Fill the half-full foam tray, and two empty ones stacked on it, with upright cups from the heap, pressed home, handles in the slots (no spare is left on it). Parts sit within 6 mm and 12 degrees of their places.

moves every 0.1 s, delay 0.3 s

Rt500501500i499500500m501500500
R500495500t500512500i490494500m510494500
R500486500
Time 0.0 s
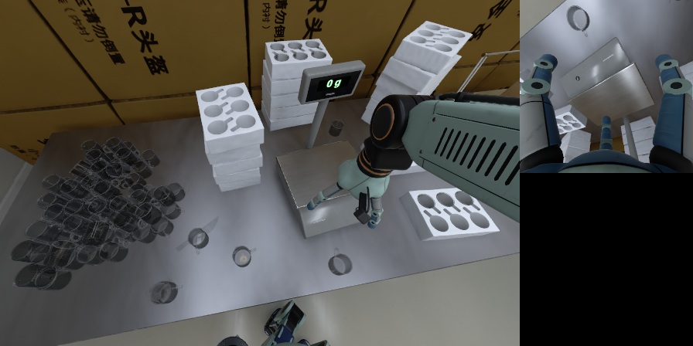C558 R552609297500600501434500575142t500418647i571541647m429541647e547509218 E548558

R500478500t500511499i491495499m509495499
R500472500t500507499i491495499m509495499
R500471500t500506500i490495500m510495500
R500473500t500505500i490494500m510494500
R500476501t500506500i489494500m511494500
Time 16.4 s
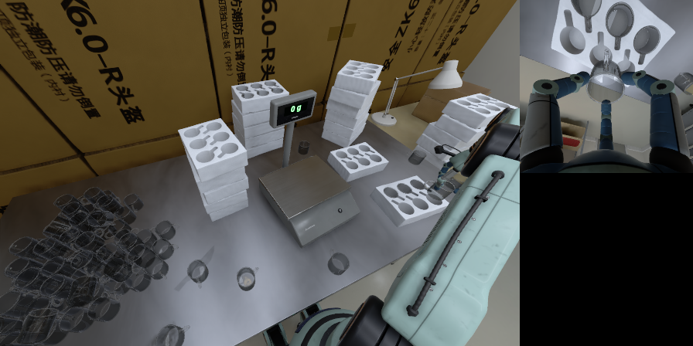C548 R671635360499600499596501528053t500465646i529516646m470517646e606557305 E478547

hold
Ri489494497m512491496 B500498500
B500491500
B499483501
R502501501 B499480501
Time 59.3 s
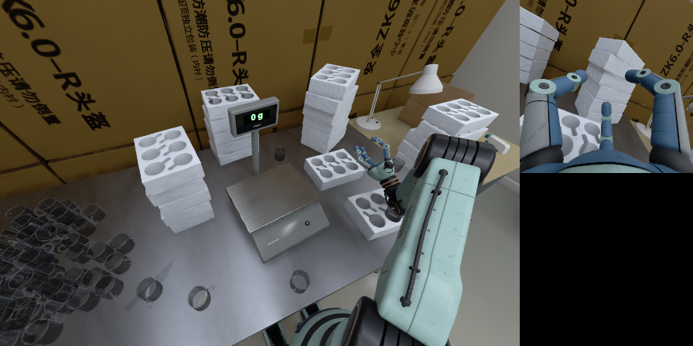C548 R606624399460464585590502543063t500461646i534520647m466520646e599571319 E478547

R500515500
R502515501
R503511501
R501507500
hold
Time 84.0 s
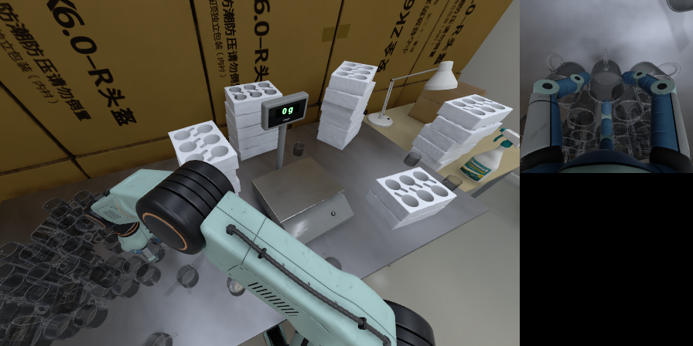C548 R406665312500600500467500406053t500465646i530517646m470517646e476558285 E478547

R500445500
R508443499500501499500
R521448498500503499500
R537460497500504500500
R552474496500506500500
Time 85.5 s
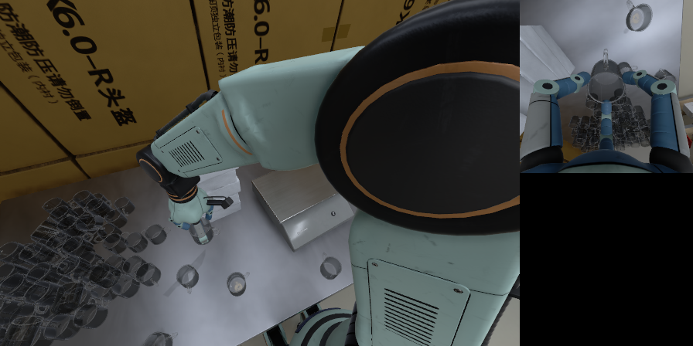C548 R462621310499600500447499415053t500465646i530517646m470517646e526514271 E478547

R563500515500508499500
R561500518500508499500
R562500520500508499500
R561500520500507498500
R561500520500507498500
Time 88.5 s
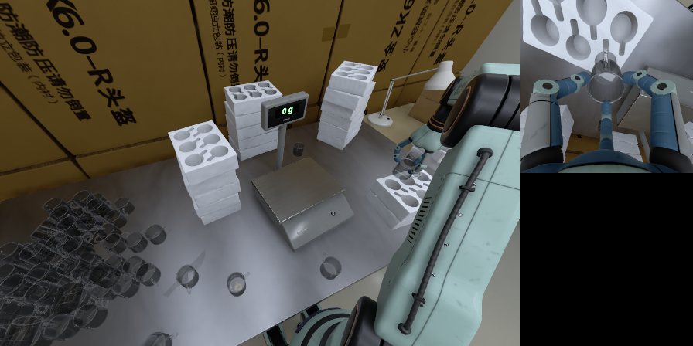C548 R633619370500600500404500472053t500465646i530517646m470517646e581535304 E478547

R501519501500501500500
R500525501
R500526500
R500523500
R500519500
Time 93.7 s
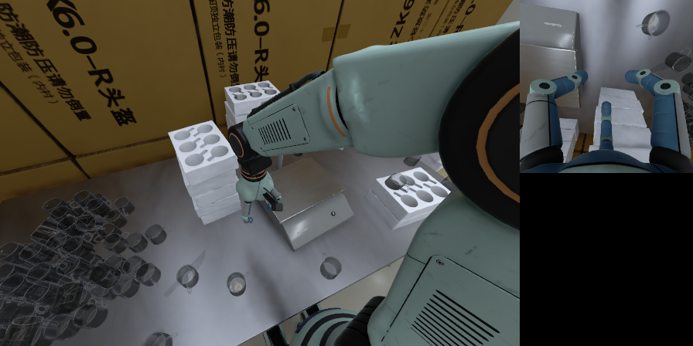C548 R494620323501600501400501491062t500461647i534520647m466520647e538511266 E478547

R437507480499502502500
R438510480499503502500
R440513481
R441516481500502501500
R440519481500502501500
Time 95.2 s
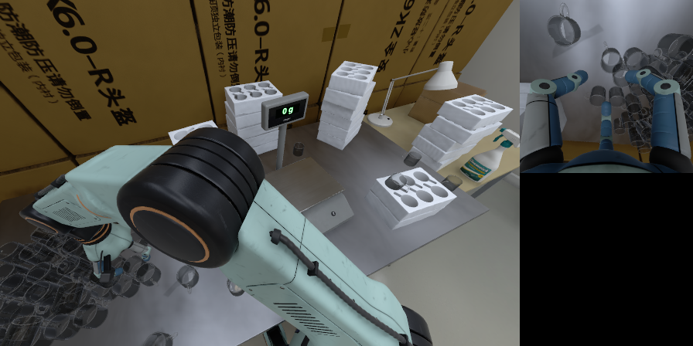C548 R410637295501600500400501502062t500461647i534520647m466520647e486539274 E478547

hold
R501510500
R501520500
R501529500
R501535500
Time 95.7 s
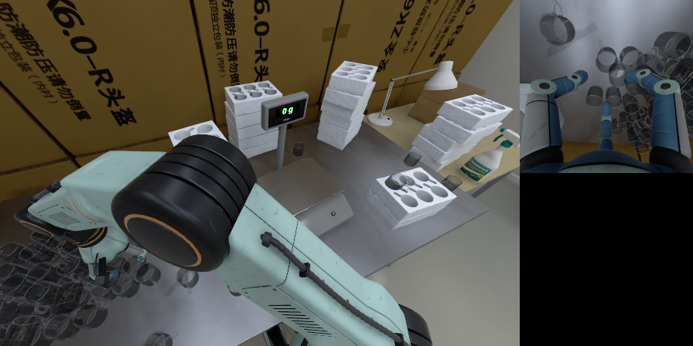C548 R408639294500600500400500502062t500461647i534520647m466520647e485540274 E478547

R501536500
R500533500
R500527500
R501523499
R501517500
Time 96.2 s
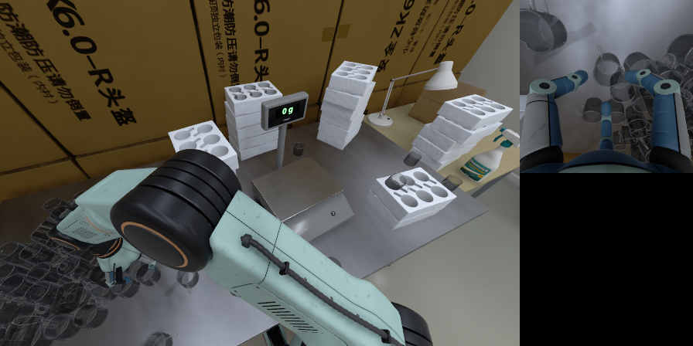C548 R409656294500600500400500502062t500461647i534520647m466520647e480546276 E478547

R500511500
R500506500
hold
hold
hold
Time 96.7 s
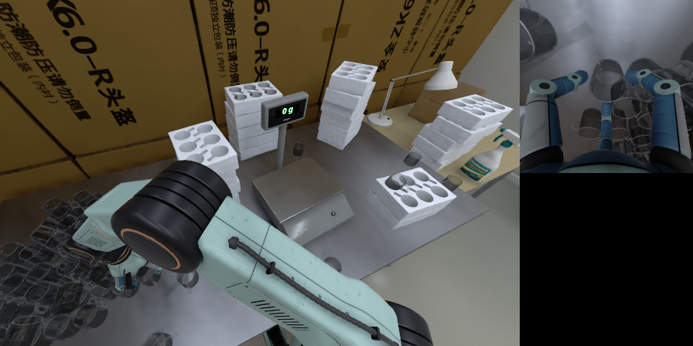C548 R409665294500600500400500502062t500461647i534520647m466520647e476551277 E478547

Rt500505500i496497500m504497500
hold
Rt500505500i496497500m504498500
Rt500505500i499500500m501500500
Rt500502499i496498499m504498499
Rt500506498i491495497m509495497
Rt500509497i486492495m514492495
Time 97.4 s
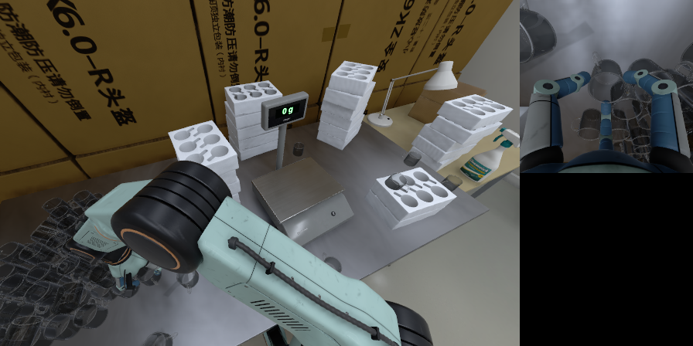C548 R409666294500600500400500502055t500466647i532518647m468518647e476552277 E478547

hold
R500493500i487493496m513493496
R500482500
R499470500
R499460500
R500452500
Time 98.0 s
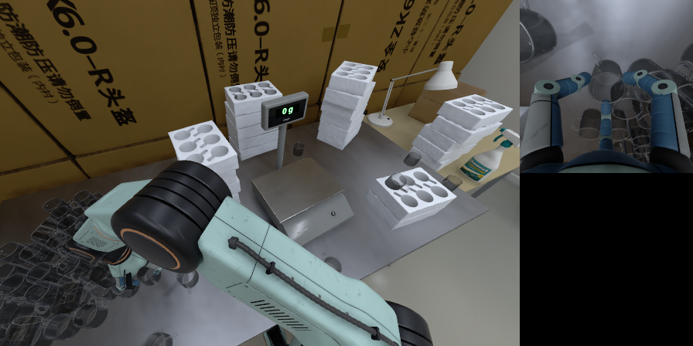C548 R409665294500600500400500502052t500467646i530517646m470517646e477551277 E478547

R501444500
R509443503
R524448509
R540464514
R552477518
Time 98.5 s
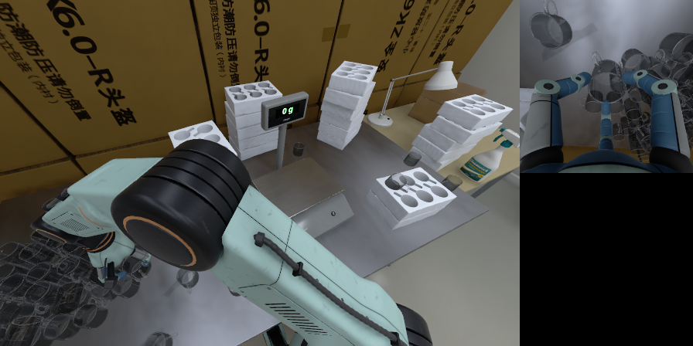C548 R409642294500600500400500502052t500467646i530517646m470517646e484540274 E478547

R559487520
R561491521
R562492522500501499500
R562493521
R562493521
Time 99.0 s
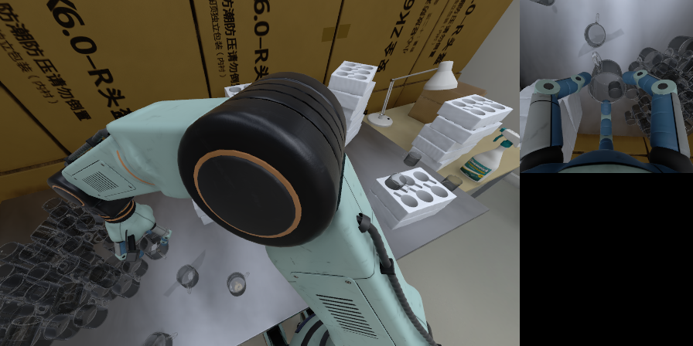C548 R431624302499600500400499502052t500467646i530517646m470517646e505524274 E478547

R562494521
R563495522500501499500
R563496522
R562496521
R562496521
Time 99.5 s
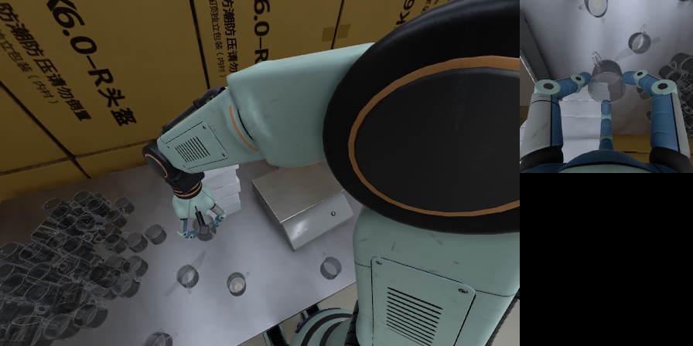C548 R465620313499600500400499503052t500467646i530517646m470517646e527514271 E478547

R561497521
R562497521500501499500
R562497521
R562497522
R563497522
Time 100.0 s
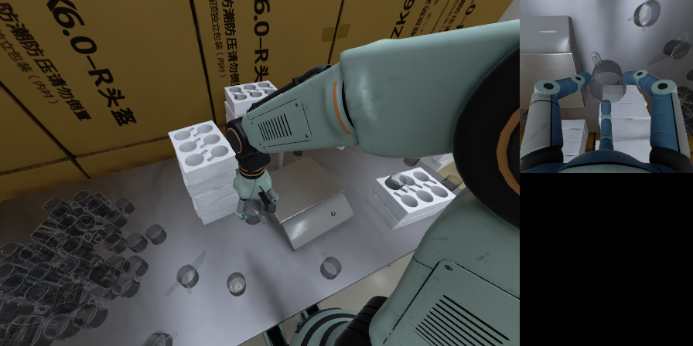C548 R499618325499600500400499504052t500467646i530517646m470517646e541510264 E478547

R563497522500501498500
R563497522
R561497521
R563498522
R563498522
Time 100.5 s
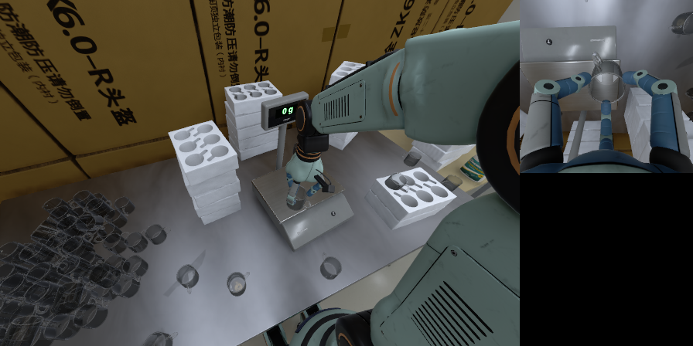C548 R532616336499600500400499505052t500467646i530517646m470517646e543509262 E478547

R564497522500501499500
R562497521
R562498521
R563498522
R564498522501501499500
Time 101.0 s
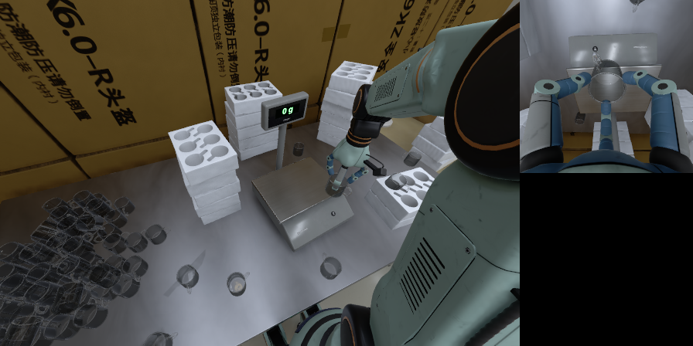C548 R566614347499600500400499506052t500467646i530517646m470517646e547512273 E478547

R564499522
R563499521
R563499521
R563499522500501499500
R563500522
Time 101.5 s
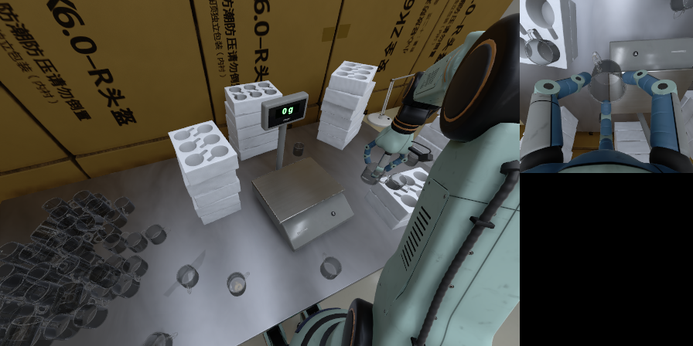C548 R599612359499600500400499507052t500467646i530517646m470517646e560519288 E478547

R560501520
R555502518
R547504515
R539508513
R527513509
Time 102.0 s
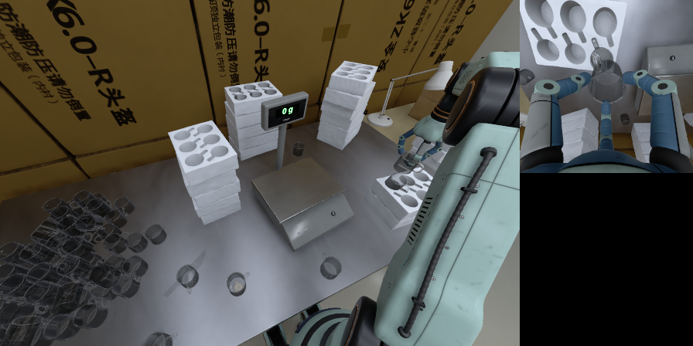C548 R633611370499600500400499508052t500467646i530517646m470517646e581534303 E478547

R512518504
R503516501
hold
R500502500
hold
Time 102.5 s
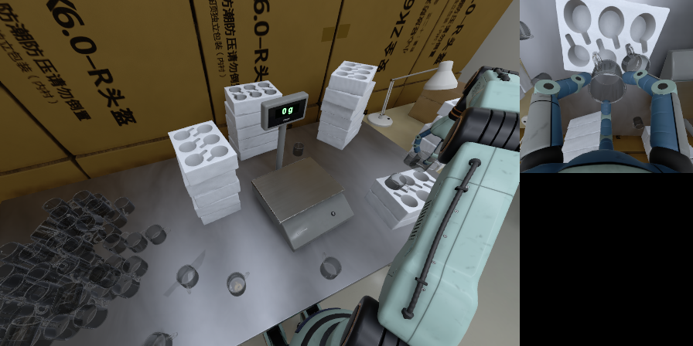C548 R650616376499600500400499508052t500467646i530517646m470517646e595551310 E478547

hold
R500508499500502500500
R500518498500503500500
R500526498500503500500
R500528499500502500500
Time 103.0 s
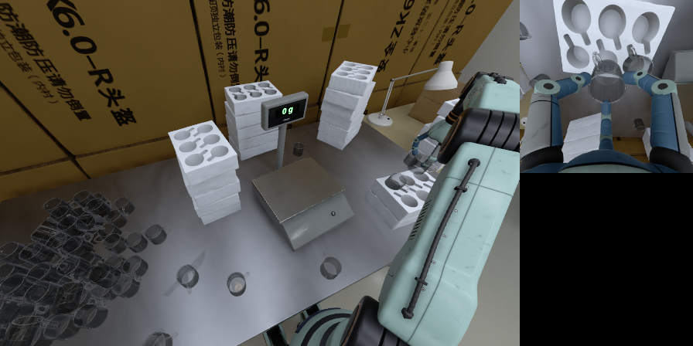C548 R651618376500600500400500508052t500467646i530517646m470517646e595551310 E478547

R500525500
R500520500
R500514500
R500509500
R500505499
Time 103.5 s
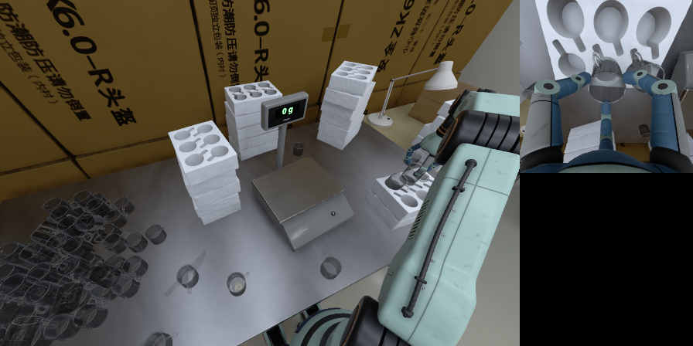C548 R651631375500600500401500512052t500467646i530517646m470517646e595553311 E478547

hold
hold
hold
Rt500505499i494497499m506497499
Rt500500499i499500500m501500500
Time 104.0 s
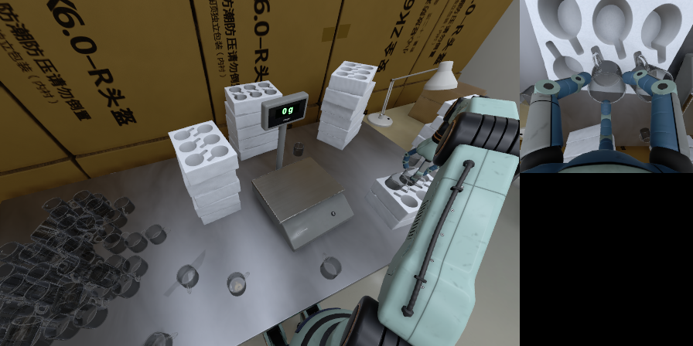C548 R651636375500600500401500512052t500467646i530517646m470517646e595554312 E478547

R500500500t500498500i502501500m498501500
Rt500496500i503502500m497502500
hold
hold
hold
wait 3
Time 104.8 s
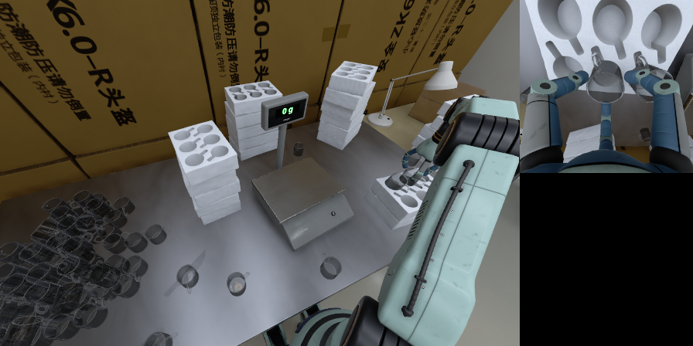C548 R651636375500600500401500512060t500462646i533519646m466519646e595554312 E478547

R500499500
R500498500
R500492500
R500482500
R494474499500499500500t500499500
R484471497500496500500
R469473494500492500500
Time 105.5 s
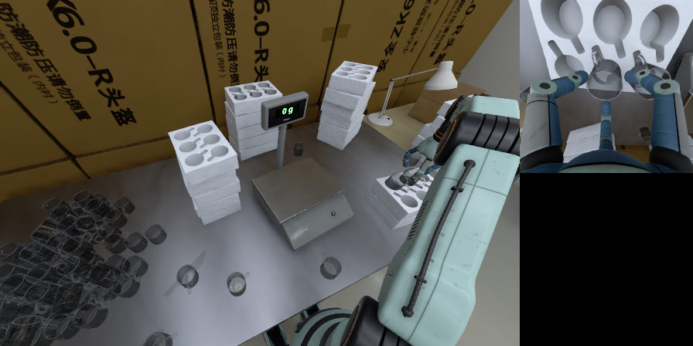C548 R651633375500600500401500512061t500462646i533519646m466519646e595553312 E478547

R453479492500488500500i501500500m500501500
R442484490500486500500
R440486489499485500500
R439487489499484501500
R439488489499485501500
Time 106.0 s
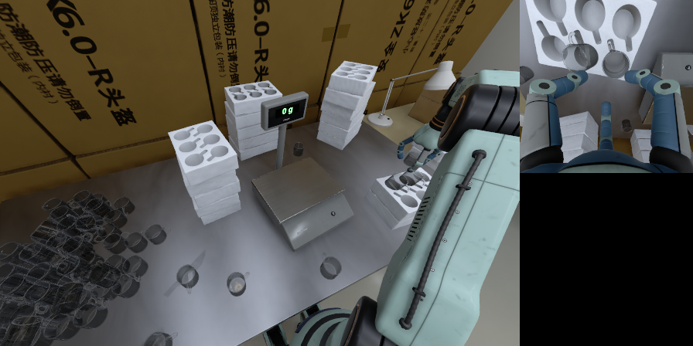C548 R634620373500600501400500497061t500461646i534519646m466519646e585540307 E478547

R438487489500485501500
R439487489500484501500
R439487489499484501500
R440487489499485501500
R439487489499484501500
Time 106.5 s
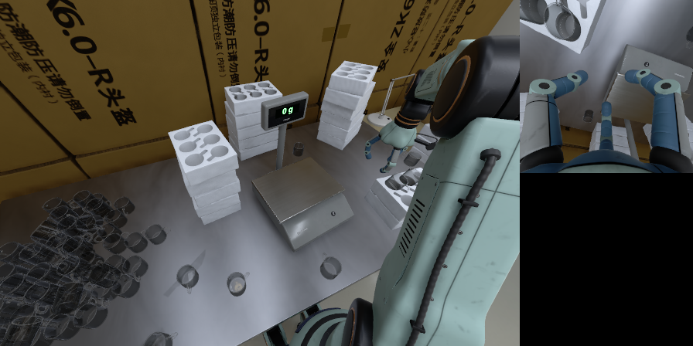C548 R601613366501600501405501469062t500461646i534519646m466520646e564523295 E478547

R438487489500484501500
R439488490500485501500
R438488490499485501500
R438488490499484501500
R438487489500484501500
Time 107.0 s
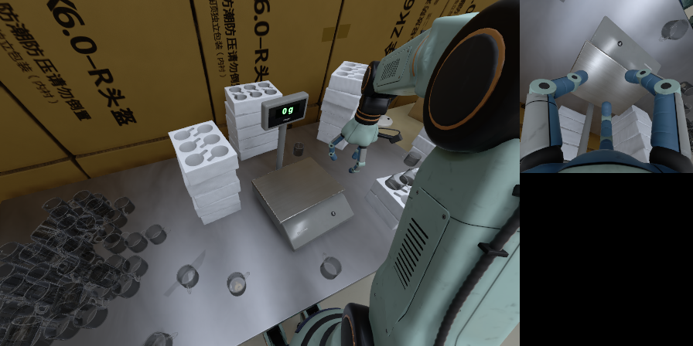C548 R567606360501600501419501442062t500461646i534519646m466520646e550515281 E478547

R438487489500484501500
R439487490499485501500
R438488490499485501500
R437488490500484501500
R437487489500484501500
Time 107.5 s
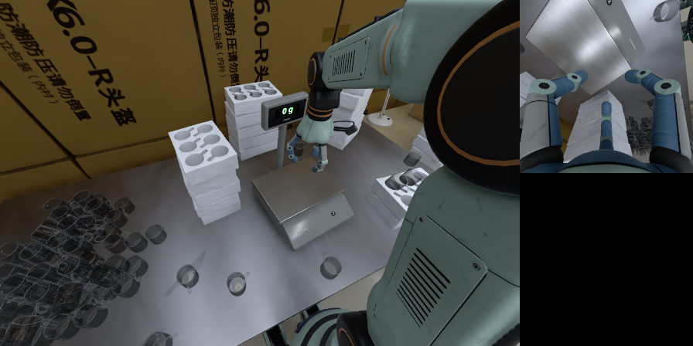C548 R534599353501600501439501421062t500461646i534519646m466520646e543512271 E478547

R438488489499485502500
R437489490499484502500
R437490490499484501500
R436491489500484501500
R436493489500484501500
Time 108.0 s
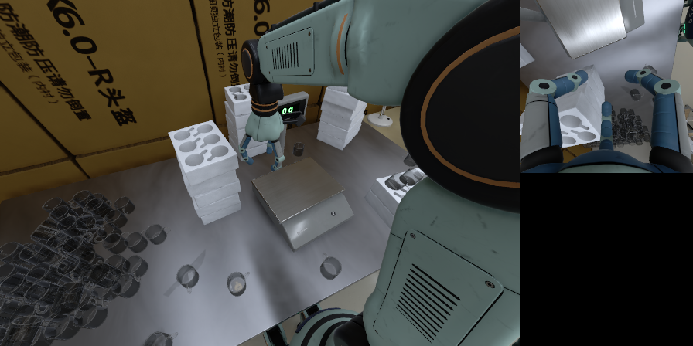C548 R500592347501600500465501406062t500461646i534519646m466520646e538512271 E478547

R436495489499484501500
R435498489499484501500
R436503489500484501500
R438508489500485501500
R439514490500485501500
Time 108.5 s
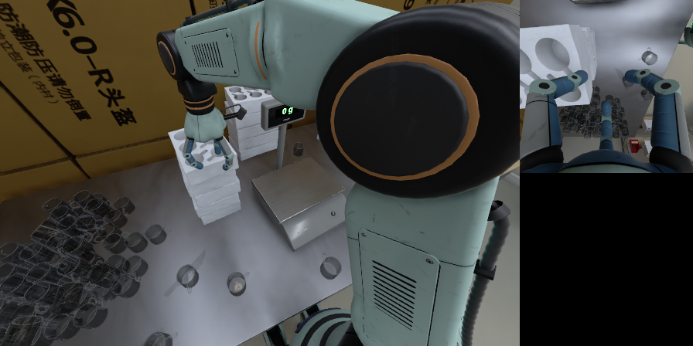C548 R466588341501600500495500400062t500461646i534519646m466520646e527516278 E478547

R440521490499485501500
R445530490499486501500
R450539491500488501500
R455546493500489501500
R460551494500490501500
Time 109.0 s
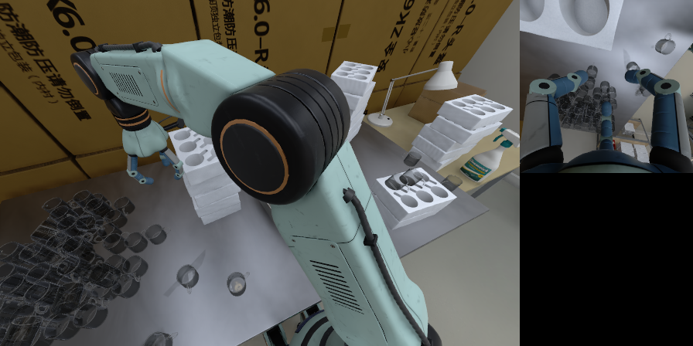C548 R433595335501600500524499403062t500461646i534519646m466520646e506528285 E478547

R466551494500492501500
R470549495500493501500
R476543496500494501500
R480538497500495501500
R484531498501496501500
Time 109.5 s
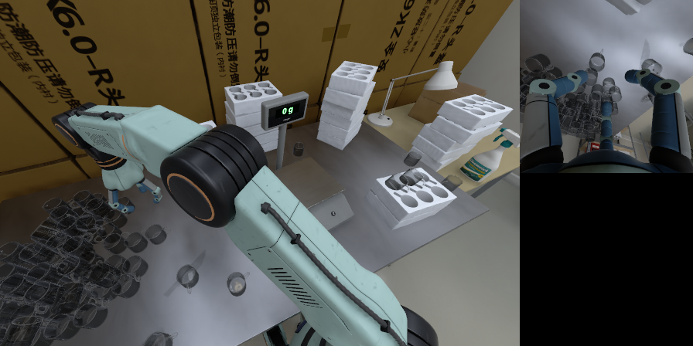C548 R411620330501600499542499409062t500461646i534519646m466520646e487546288 E478547

R488524498501497501500
R492516499500498501500
R496507500
hold
hold
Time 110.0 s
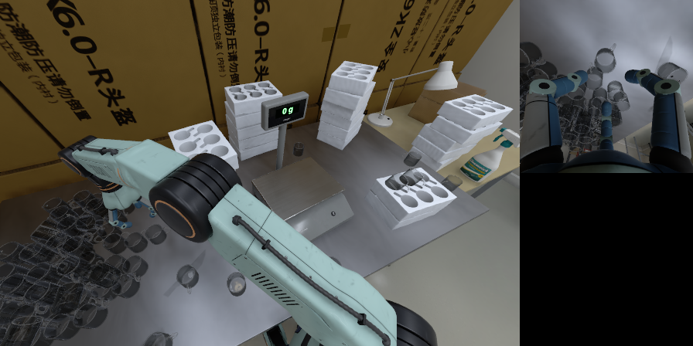C548 R402637329500600500549500413062t500461646i534519646m466520646e478559289 E478547

R500510500
R500521500
R500529500
R500533501
R501536500
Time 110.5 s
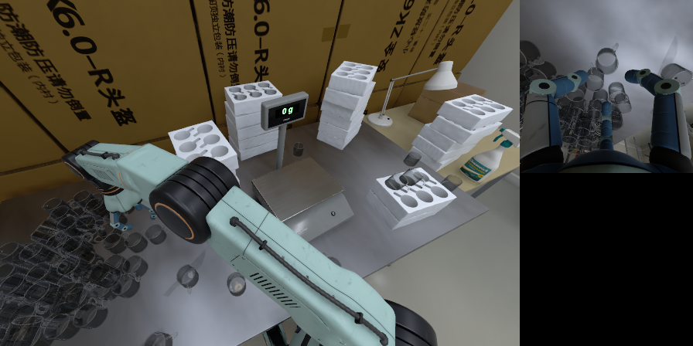C548 R401641329500600500549500413062t500461646i534519646m466520646e477561290 E478547

R500533500
R500528500
R500522500
R501517500
R500512500
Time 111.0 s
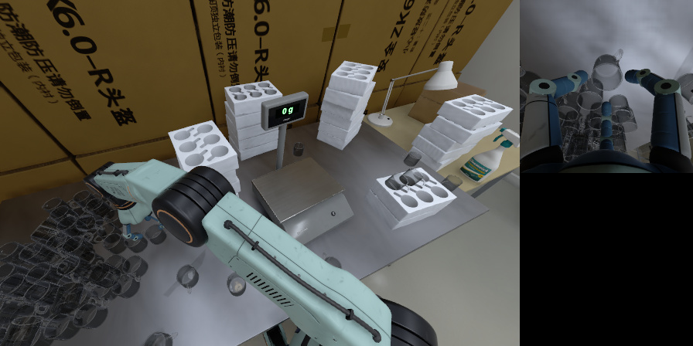C548 R401659329500600500549500413062t500461646i534519646m466520646e474568291 E478547

R500506500
hold
hold
Rt500504500i496498500m504498500
hold
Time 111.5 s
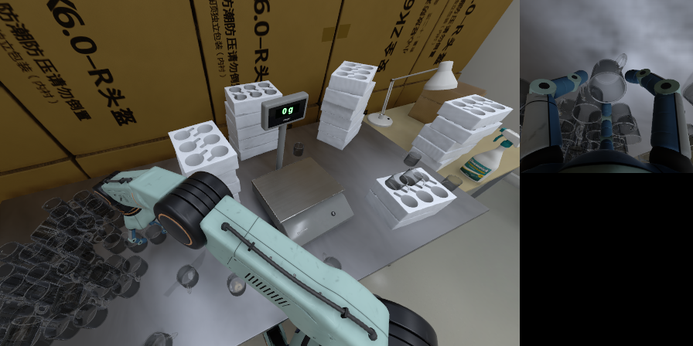C548 R401666329500600500549500413062t500461646i534519646m466520646e473572292 E478547

Rt500504500m504498500
Rt500504500i496498500m504498500
Rt500502500i497499500m502498500
Rt500505499i493496498m507496498
Rt500509497i488493496m512493496
Rt500510497i487493496m513493496
R500498500
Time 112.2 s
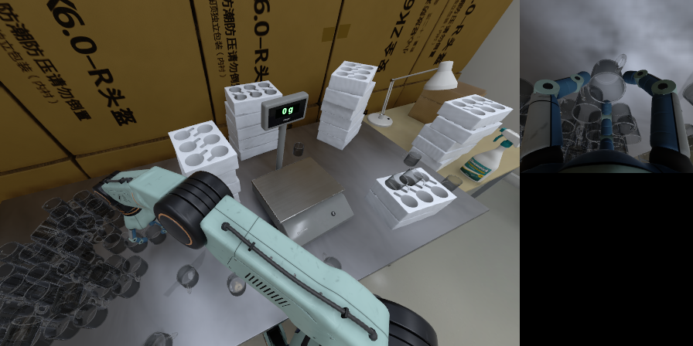C548 R401666329500600500549500413055t500465647i531518647m469518647e473572292 E478547

R500488500
R500476500
R500465500
R500456500
R500445500
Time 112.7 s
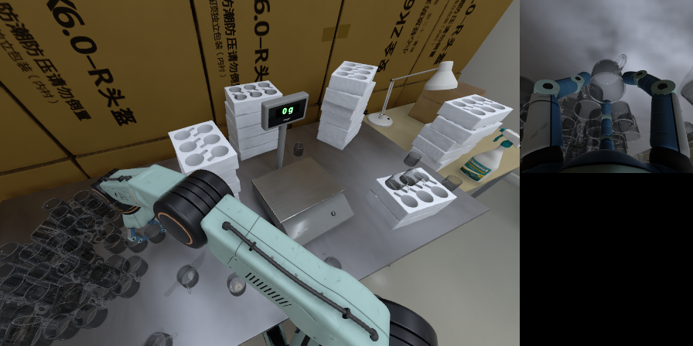C548 R402662329500600500549500413053t500466646i530517646m470517646e474571292 E478547

R502441499500501500500
R510442493500505500500
R522446486500511499500
R536457478500517499500
R546469473500522500500
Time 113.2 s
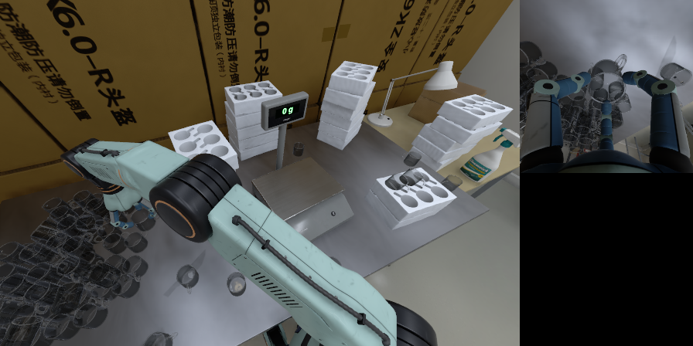C548 R403635328499600500548500412053t500466646i530517646m470517646e478559289 E478547

R553479470499526500500
R556486470499527499500
R558491471499528499500
R558494473499529499500
R561496475499531499500
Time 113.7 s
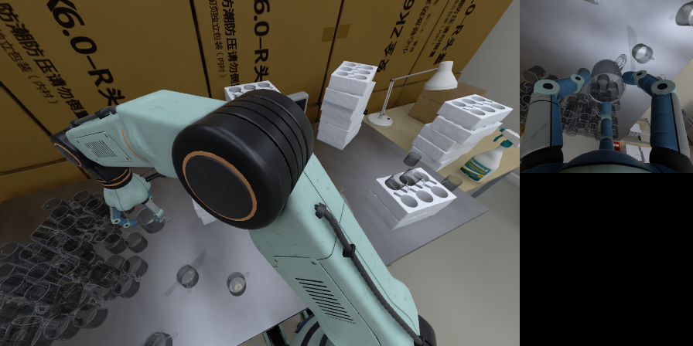C548 R425617315499600500511500401053t500466646i530517646m470517646e498531280 E478547

R563498477500531499500
R562499482500533498500
R563499488499537498500
R562499499499539499500
R561499510499541499500
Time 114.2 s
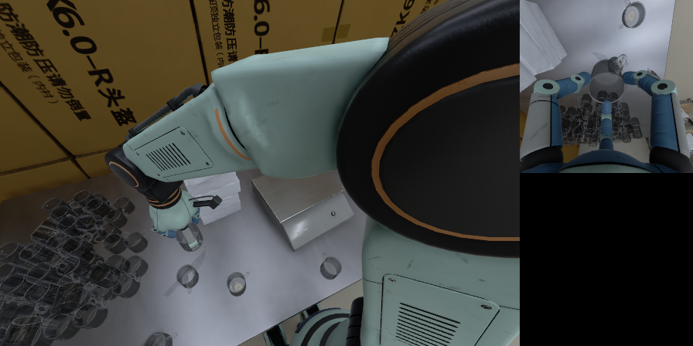C548 R458614301499600501457500410053t500466646i530517646m470517646e525514268 E478547

R558499521500541499500
R556499529500540499500
R555499534500536499500
R555499535500532498500
R558499533500528498500i489493496
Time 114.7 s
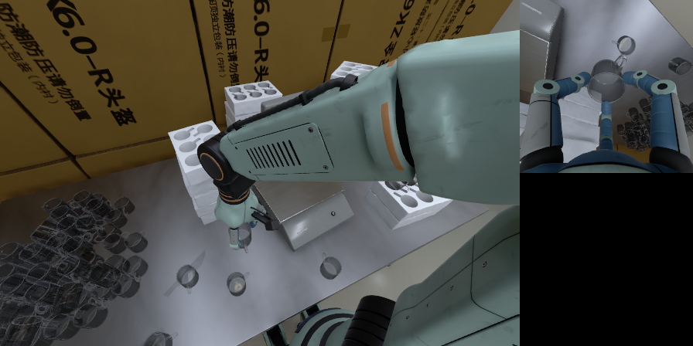C548 R490613306498600500407499463053t500466646i530517646m470517646e547508256 E478547

R559499529500525499500
R562499524501523499500
R564499520501522498500
R564499514500521498500
R565500508500521498500
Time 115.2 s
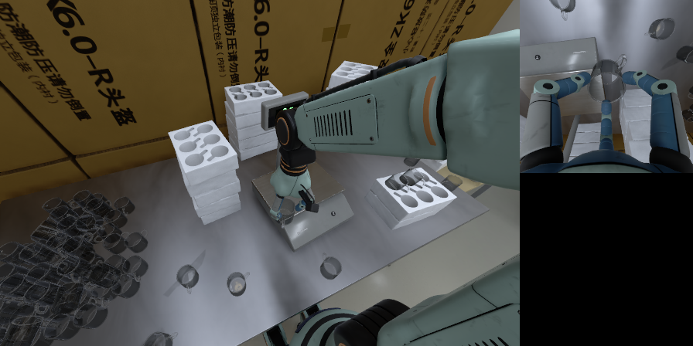C548 R521613322498600499402498517053t500466646i530517646m470517646e547508251 E478547

R565500502500522498500
R567499497500523498500
R565499492500525499500
R566499488500528499500
R566499486500531498500
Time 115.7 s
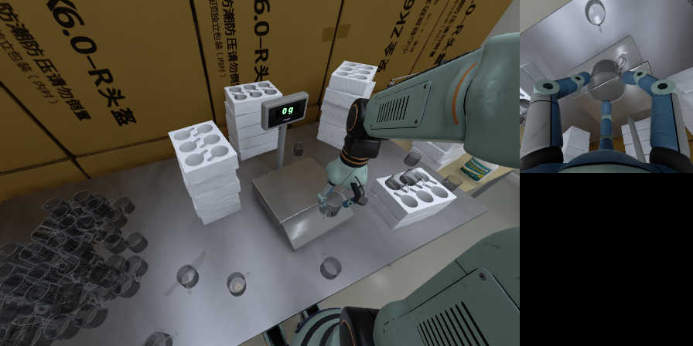C548 R556612327499600500416499555053t500466646i530517646m470517646e543508252 E478547

R564500486500534498500
R565500492499539498500
R565499500499541498500
R564500511499540498500
R563500520500538499500
